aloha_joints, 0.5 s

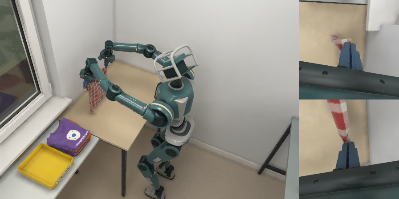R joints 105 12 -98 45 -87 90 -58, 652 -149 308, 22 -10 -97, 98 1 22, 2. L joints 106 7 -101 42 -89 92 -69, 650 142 307, 21 21 -96, 96 -22 16, 2. Torso joints 414. Base. Camera -294 1312 1649, 25 -67 -70, -91 -42 7
[1.849, 0.127, -1.769, 0.731, -1.559, 1.610, -1.206, 0.02, 1.840, 0.212, -1.715, 0.794, -1.524, 1.563, -1.008, 0.02, 0.414, 0.000, 0.000, 0.000]

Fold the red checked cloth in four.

[1.846, 0.319, -1.786, 1.178, -1.596, 1.550, -0.932, 0.00, 1.828, 0.398, -1.739, 1.220, -1.575, 1.493, -0.755, 0.00, 0.414, 0.000, 0.000, 0.000]
